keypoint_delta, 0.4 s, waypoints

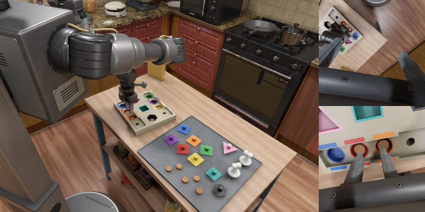R -138 765 898, 0 100 0, 57 0 -82, 32. L -327 341 860, 0 100 0, -92 0 38, 110. Base. Camera 832, 2 64 77, 100 -2 0

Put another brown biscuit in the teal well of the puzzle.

R577497371500499500500500499 L502500499499499500499500500 B500500500
